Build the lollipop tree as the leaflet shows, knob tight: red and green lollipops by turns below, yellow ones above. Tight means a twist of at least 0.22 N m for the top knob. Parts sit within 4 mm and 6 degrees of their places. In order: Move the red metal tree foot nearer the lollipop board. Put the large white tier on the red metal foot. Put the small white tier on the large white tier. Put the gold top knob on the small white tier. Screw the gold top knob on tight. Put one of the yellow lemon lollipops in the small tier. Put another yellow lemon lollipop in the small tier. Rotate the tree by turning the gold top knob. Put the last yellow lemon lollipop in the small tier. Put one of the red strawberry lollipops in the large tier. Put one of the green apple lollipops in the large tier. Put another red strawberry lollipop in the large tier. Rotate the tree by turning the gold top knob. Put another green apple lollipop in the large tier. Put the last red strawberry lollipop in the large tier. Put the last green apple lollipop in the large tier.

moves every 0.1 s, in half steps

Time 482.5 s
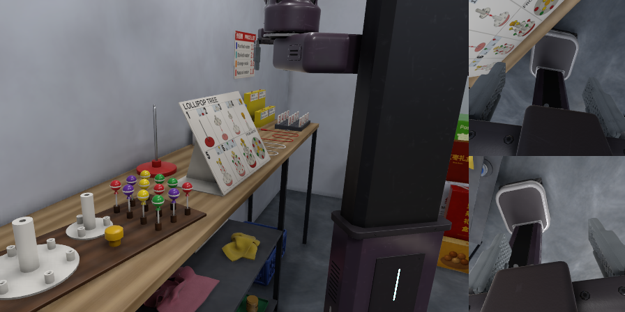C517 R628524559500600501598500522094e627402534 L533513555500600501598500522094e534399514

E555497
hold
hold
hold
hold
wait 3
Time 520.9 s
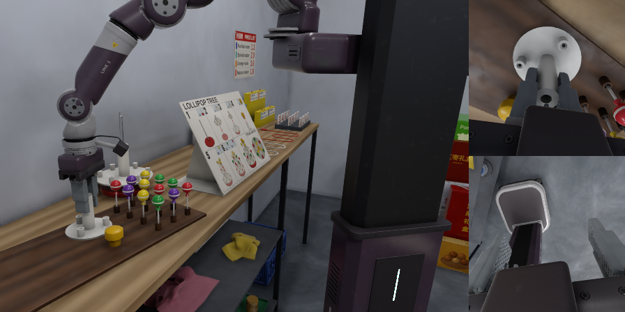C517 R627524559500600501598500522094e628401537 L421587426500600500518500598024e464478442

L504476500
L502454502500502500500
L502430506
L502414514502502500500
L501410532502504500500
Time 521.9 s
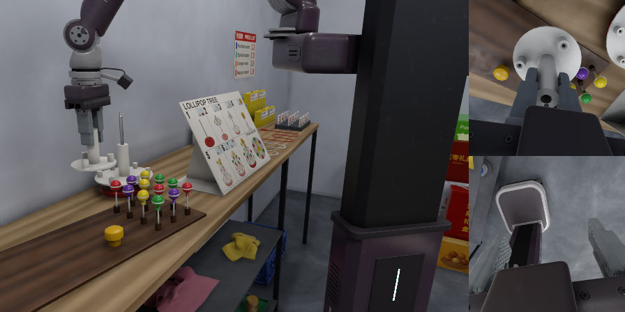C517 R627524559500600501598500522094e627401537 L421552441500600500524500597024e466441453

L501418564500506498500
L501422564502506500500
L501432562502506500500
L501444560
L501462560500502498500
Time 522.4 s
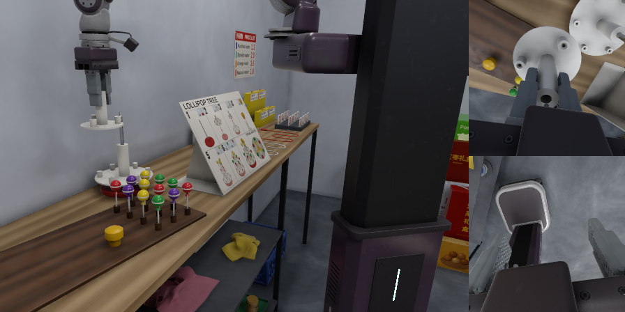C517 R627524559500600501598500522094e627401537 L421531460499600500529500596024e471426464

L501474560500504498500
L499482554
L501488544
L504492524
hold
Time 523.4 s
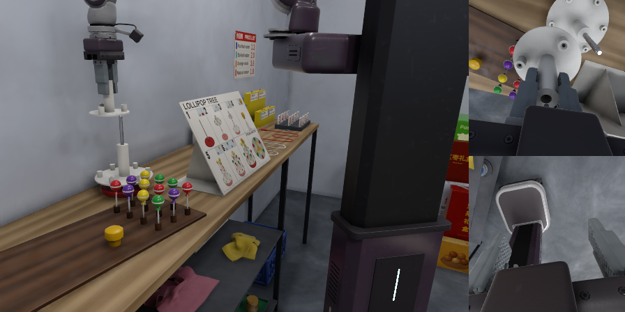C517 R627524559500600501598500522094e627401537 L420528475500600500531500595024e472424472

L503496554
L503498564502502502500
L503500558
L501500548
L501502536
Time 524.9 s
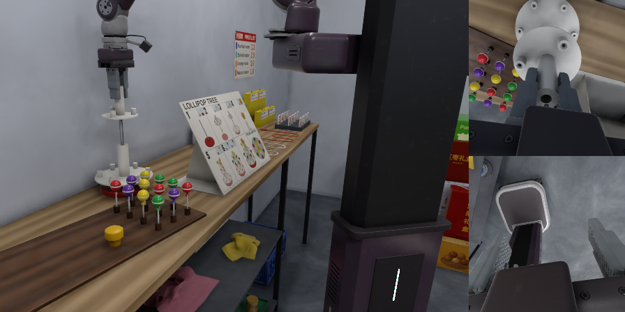C517 R627524559500600501598500522094e627401537 L421534494500600500532500595024e470429483

L502550500
L502562500
L502562498
L504554498
L504540498
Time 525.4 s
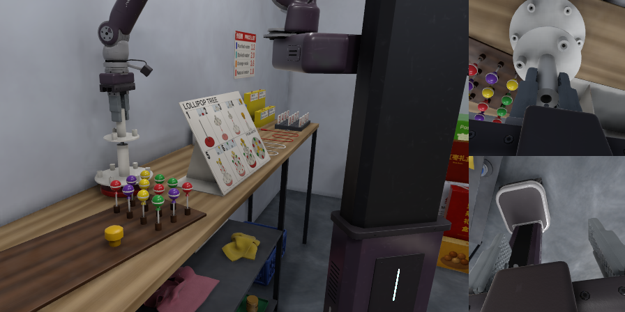C517 R627524559500600501598500522094e627401537 L420550494500600500532500595024e466441484

L502526498
L504512498
L504502498
hold
hold
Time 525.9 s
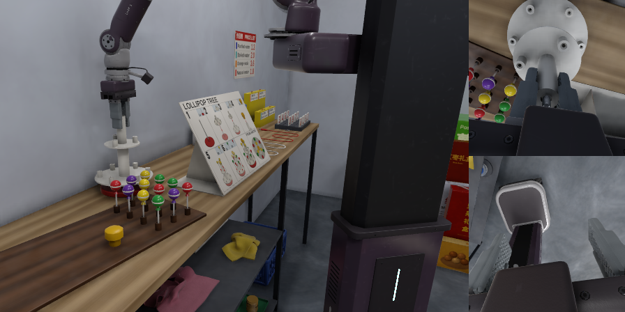C517 R627524559500600501598500522094e627401537 L420554494499600500532500595024e465444484

L502502498500500500530
hold
hold
hold
L504492500
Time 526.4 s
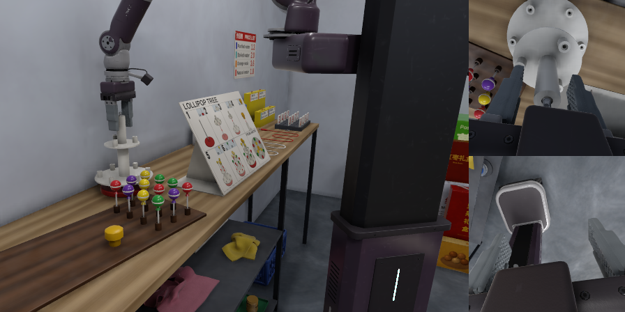C517 R627524559500600501598500522094e627401537 L420555494500600500532500595054e465444484

L504474500
L506456496500500500504
L516450482500496500500
L529458466500492500500
L543490449500488498500
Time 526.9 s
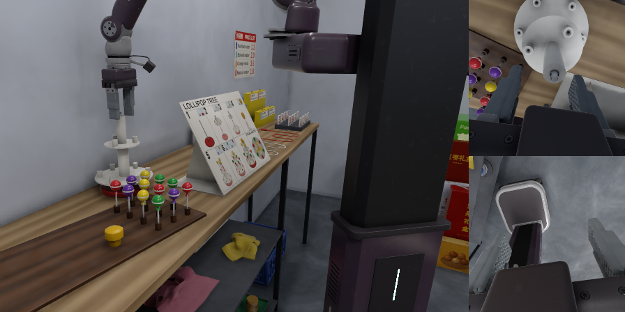C517 R627524559500600501598500522094e627401537 L423545491499600500529500596058e468435482

L553522433500482498500
L551536423500480500500
L543536419500480500500
L531538415500482500500
L521538412498482500500
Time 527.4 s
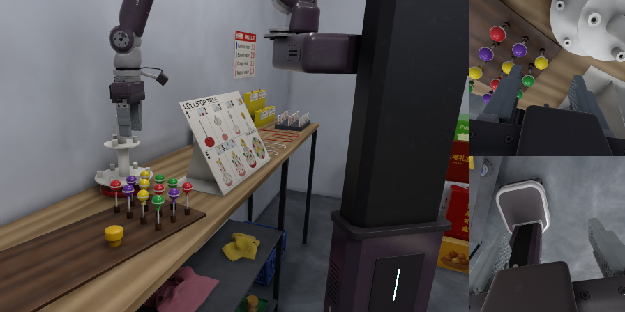C517 R627524559500600501598500522094e627401537 L435554470499600501512499599058e469436469

L514538410498480500500
L510538410498480500500
L508538410498480500500
L508538408500480500500
L508538408500480500500
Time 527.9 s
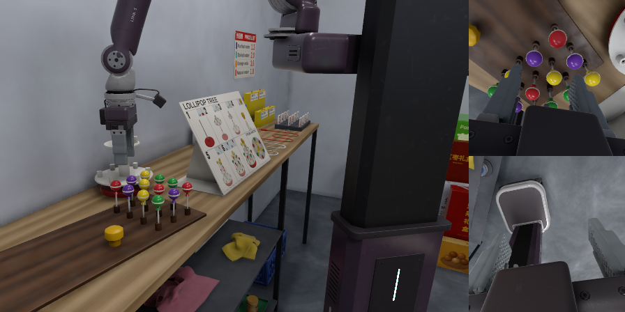C517 R627524559500600501598500522094e627401537 L437565445500600501493499600058e467446452

L508538410498480500500
L510540410498480500500
L508540410498480502500
L507540418498480502500
L507540428498482500500
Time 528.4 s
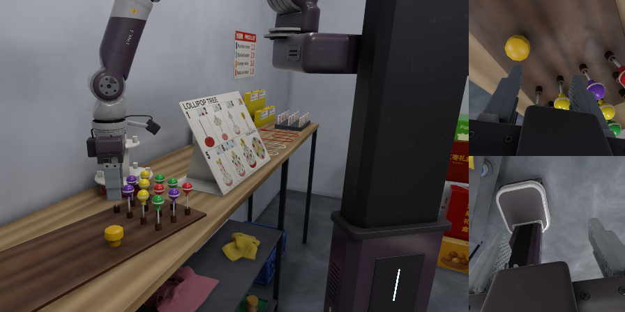C517 R627524559500600501598500522094e628401537 L439577421500600501474499596058e470459435

L509540446498484500500
L507534466498488502500
L504518484498494502500
hold
L500498500
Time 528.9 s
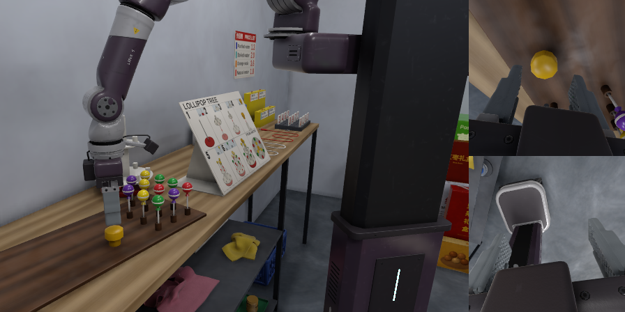C517 R627524558500600501598500522094e628401537 L440584412500600501465499594058e472467430

hold
L502500500498498500500
L502510498498486500500
L502522498500472500500
L502532498500470500500
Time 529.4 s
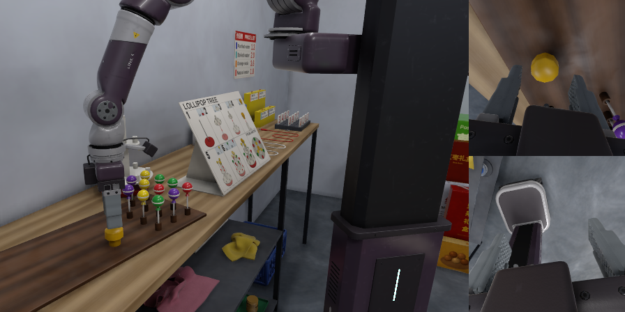C517 R627524559500600501598500522094e627401537 L440586412500600500458500591058e471470430

L502538498498476500500
L504540498498486500500
L504538500
L502522500
hold
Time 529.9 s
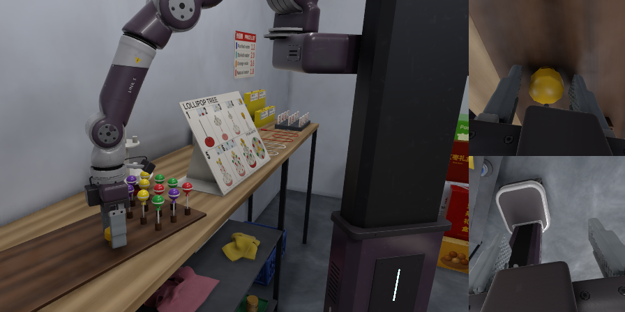C517 R627524559500600501598500522094e627401537 L440597411500600500445501583058e472481431

hold
L502498502500500500460
L502498502500500500460
L500498500500500500460
L500498500500500500490
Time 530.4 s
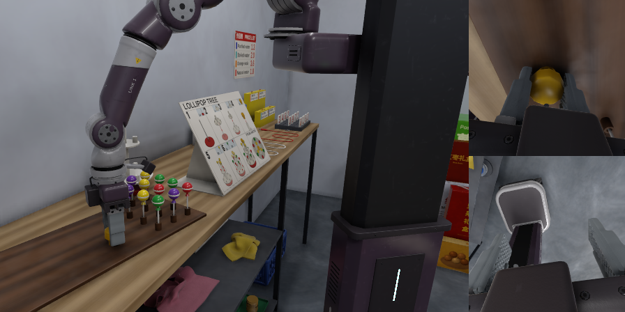C517 R627524559500600501598500522094e627401537 L440597411500600499445501583036e472481431

L502494500500500500490
L502474500500496500490
L502448502500490500500
L500426514500482500500
L495412530500476500500
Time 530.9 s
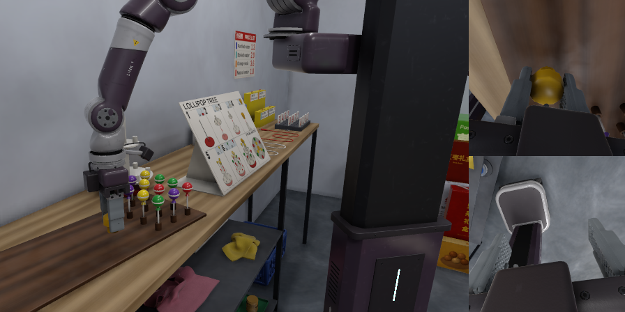C517 R627524558500600501598500522094e627401537 L440587412499600499438500579036e471470431

L489418554500474498500
L483430576502472498500
L481436588502470498500
L480438592502468498500
L480438590502468500500
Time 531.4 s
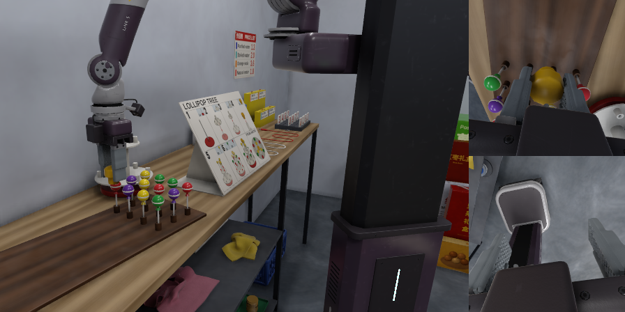C517 R627524559500600501598500522094e627401537 L435568432500600499419501559036e468450444

L480436590502468500500
L480436590502468500500
L480438590500470498500
L480440590500470498500
L480440590502468500500
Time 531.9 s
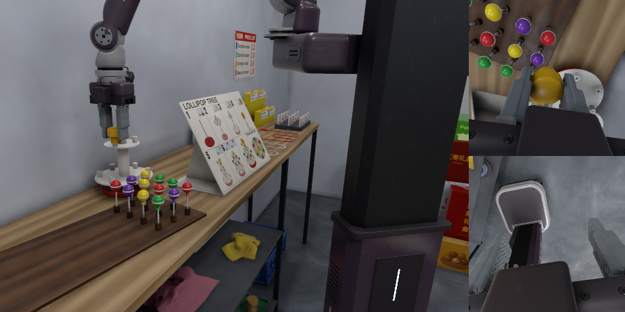C517 R627524559500600501598500522094e627401537 L430552454500600498407501536036e468436462

L479438588502468500500
L481438588502470500500
L483450586502472500500
L483464580502476500500
L485484574500480498500
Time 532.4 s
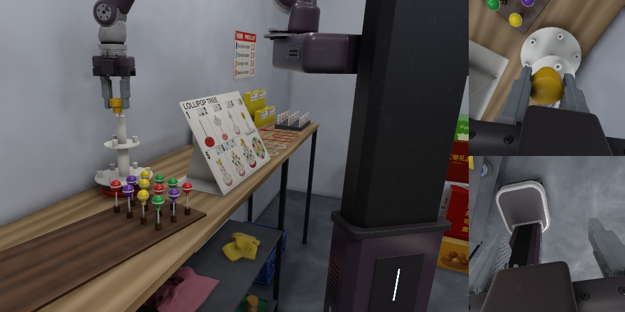C517 R627524559500600501598500522094e627401537 L424537480500600499400500506036e470428476

L485500568500484500500
L487508558502488500500
L489508546502490502500
L496504526
hold
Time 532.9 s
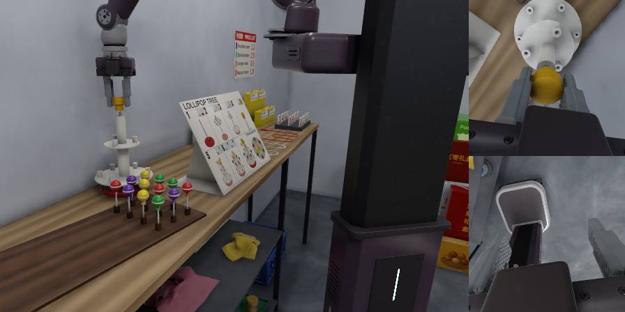C517 R627524559500600501598500522094e627401537 L420539495501600499400500495036e469433484

hold
hold
hold
hold
L504502498
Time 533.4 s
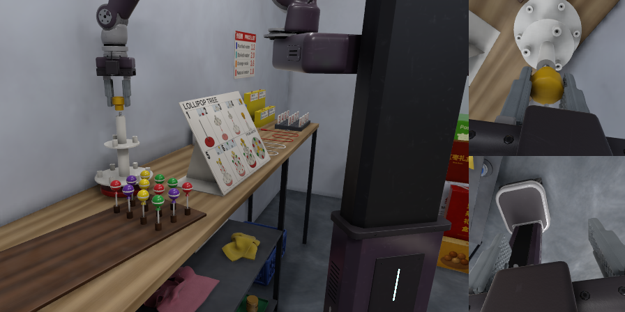C517 R627524559500600501598500522094e627401537 L420538495500600500400500495036e469433484

L504506496
L504508496
L502510498
L502510498
L502512498
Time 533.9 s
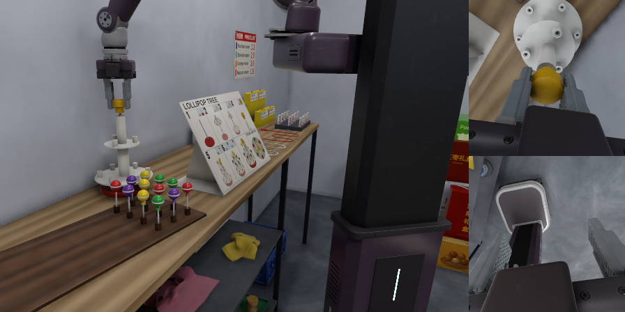C517 R628524559500600501598500522094e627401537 L420540494500600500400500495036e468434484

L502512498
L500504500500506500500
L502504500502544500500
L500504500502584500500
L500504498500600500500
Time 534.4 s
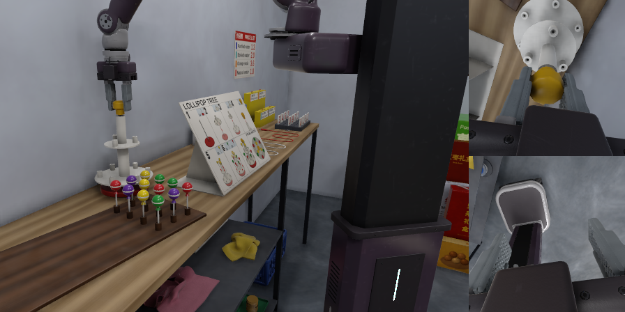C517 R627524559500600501598500522094e627401537 L420541494500600500404501527036e468435484

L500504498502604500500
L500504500502606500500
L500504500500606500500
L500504500502604500500
L500506500502604500500
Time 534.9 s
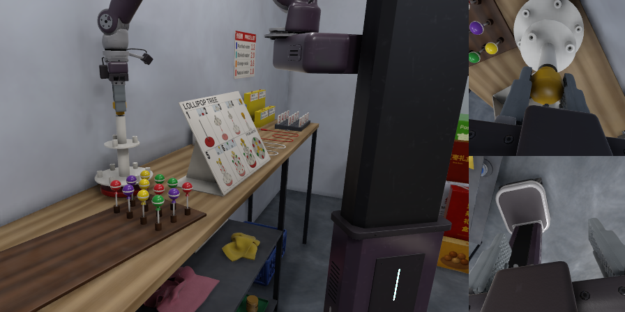C517 R627524559500600501598500522094e627401537 L420541494500600499470501596036e468435484

L500506500502606500500
L500506500502606500500
L500506500502606500500
L500506500502606500500
L500506500502604500500
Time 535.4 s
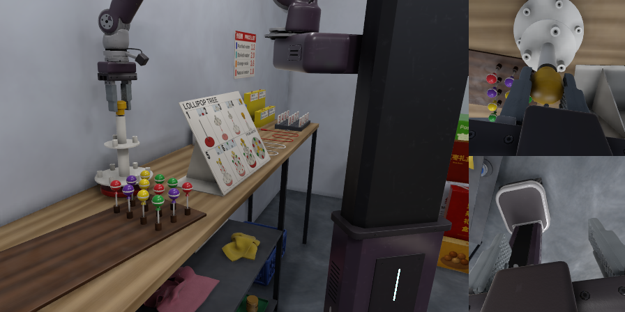C517 R628524559500600501598500522094e627401537 L420542494499600499565501576036e468435484

L500506500502604498500
L500506502502606498500
L500506502502606498500
L500506502502606498500
L500506502502606498500
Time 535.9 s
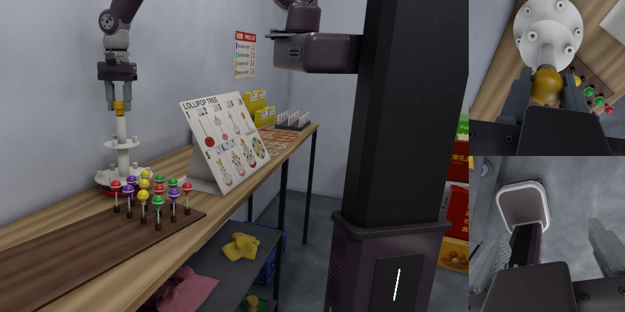C517 R628524559500600501598500522094e627401537 L420542494499600500599501487036e468435484

L502506502502604498500
L502506502500604498500
L502506500500606498500
L502506500500598498500
L502506500500560500500
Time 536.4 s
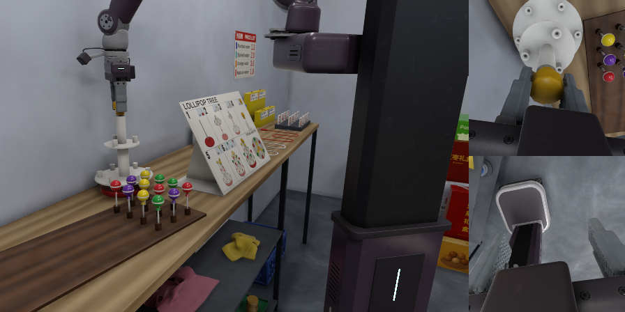C517 R627524559500600501598500522094e627401537 L420542494499600501545501410036e468435484

L502506500500522500500
hold
hold
L502506500500500498510
hold
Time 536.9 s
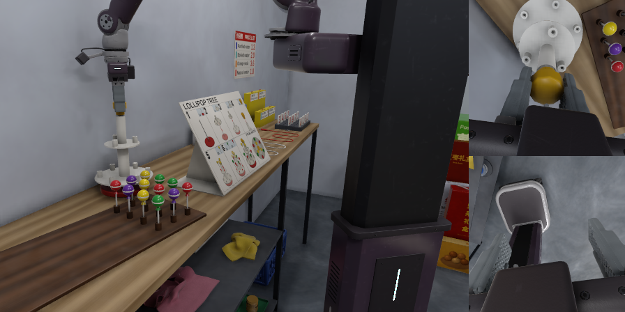C517 R627524559500600501598500522094e627401537 L420542494500600501536501407041e468435483

hold
hold
L504496498500494502500
L504494498500456502500
L504496498500416500500
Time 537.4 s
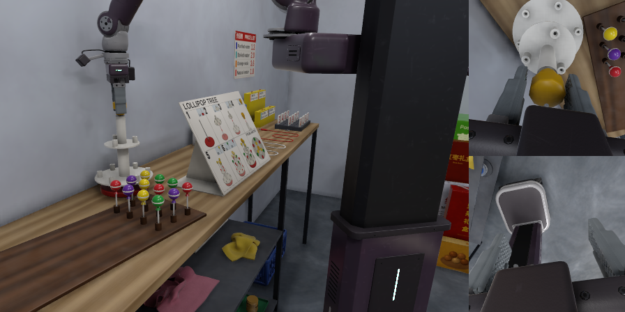C517 R627524559500600501598500522094e627401537 L420543495500600501549501413046e468435484

L502498498498400500500
L500498500498396500500
L502498500500396500500
L504498498500396500500
L504496498500396500500
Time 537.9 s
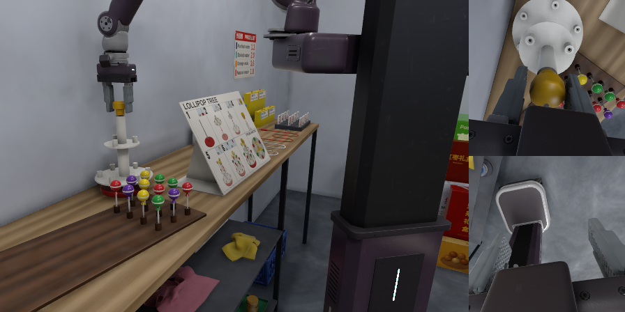C517 R627524559500600501598500522094e627401537 L420543495500600500600500493046e468435484

L504496498500396500500
L502498498498396500500
L502498498498396500500
L502498498500396500500
L502498498500398500500
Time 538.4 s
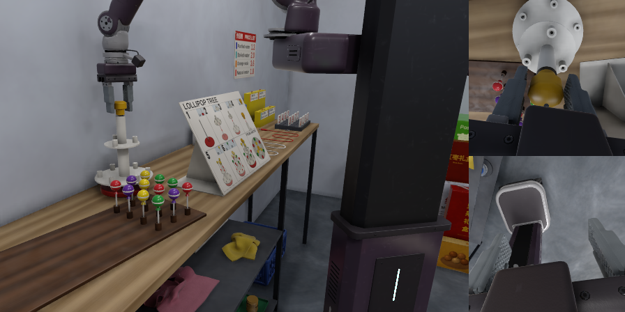C517 R627524559500600501598500522094e627401537 L420543495500600499567501574046e468435484

L504498498500398500500
L504498498500396500500
L504496498500396500500
L502496498500396500500
L502498500500396500500
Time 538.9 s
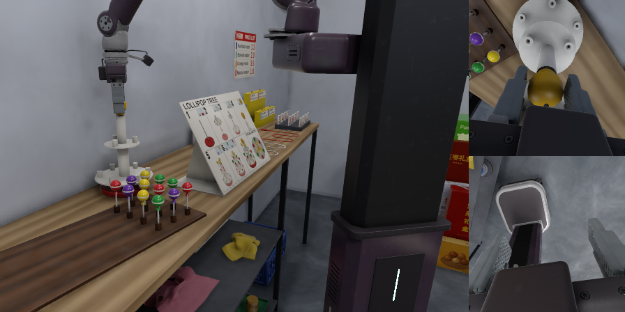C517 R627524559500600501598500522094e627401537 L420542494500600500465500593046e467435484

L504498500498398500500
L504498498498398500500
L502498498500396500500
L502498498500396502500
L502496498500404502460
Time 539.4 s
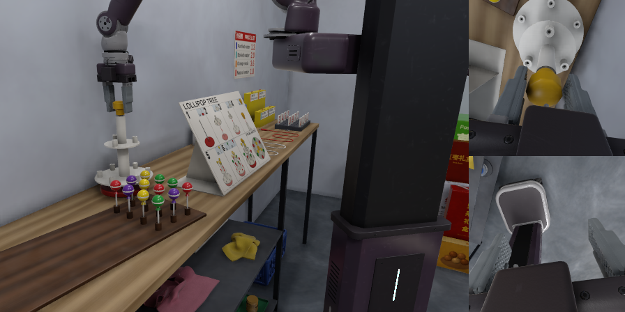C517 R627524559500600501598500522094e627401537 L420543494500600500402501521046e467436484

L502494498500440500460
L502494498500488500460
L500494500500542500490
L500494498500586500490
L500494498502604500490
